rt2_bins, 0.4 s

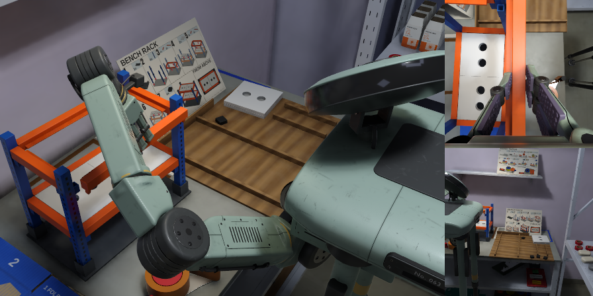R 640 59 355, 0 -42 -91, -100 2 0, 22. Base. Camera -3 693 1043, 42 -65 -63, -83 -56 2

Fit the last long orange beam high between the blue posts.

0 136 128 126 130 129 132 229 128 128 128
